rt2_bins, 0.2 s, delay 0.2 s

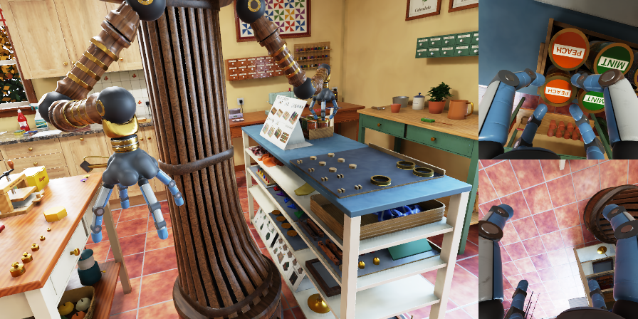R 376 -507 155, 0 0 -100, 0 100 0, 195, tips 0 -110 179, 109 0 179, 0 109 179, -109 0 179. L 58 868 127, 0 0 -100, -87 -49 0, 69, tips 0 45 179, 45 0 179, 0 -44 179, -45 0 179. Base. Camera 1030 -733 505, -71 62 -33, 68 73 -9

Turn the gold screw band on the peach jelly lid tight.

0 128 128 128 128 128 128 0 128 128 128 128 128 128 128 128 128 128 128 128 128 128 128 128 128 128 167 128 126 128 126 128 128 128 130 128 130 128 128 128 128 128
